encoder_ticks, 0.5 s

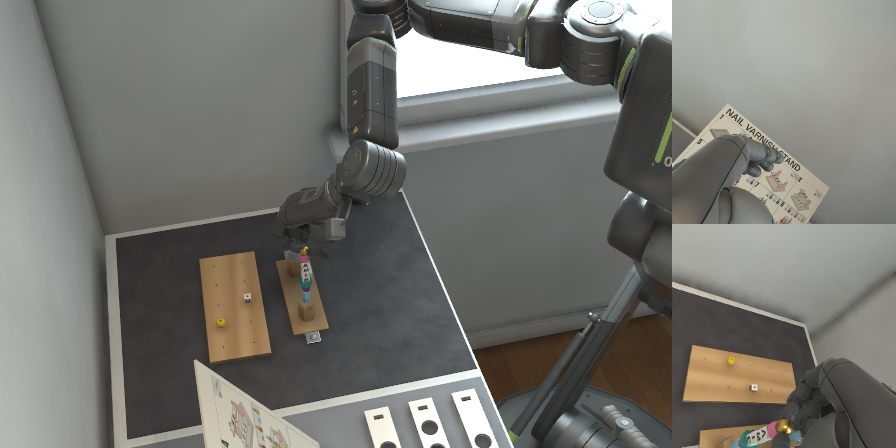R joints 78 74 -100 118 43 -88 115, 387 -428 157, -2 0 -100, 44 -90 -1, 3, tips 18 32 107, 18 59 108, 7 43 74, -10 40 66, -21 39 59. L joints 32 30 -11 105 83 -56 51, 511 105 387, -5 -98 -18, -100 5 1, 96, tips 15 12 123, 21 -106 124, 4 -106 125, -13 -107 122, -28 -104 102. Torso joints 353. Base. Camera 944 234 1088, -48 -51 -71, -73 69 0
2939,2894,915,3390,2535,1044,3359,3,18,32,107,18,59,108,7,43,74,-10,40,66,-21,39,59,2408,2388,1924,3240,2994,1413,2630,96,15,12,123,21,-106,124,4,-106,125,-13,-107,122,-28,-104,102,353,0,0,2048

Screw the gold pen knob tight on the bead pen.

2920,2817,956,3318,2631,904,3560,0,19,45,100,21,47,102,7,43,69,-10,40,61,-20,40,55,2408,2388,1924,3239,2994,1413,2629,96,15,12,123,21,-106,124,4,-106,125,-13,-107,122,-28,-104,102,353,0,0,2048
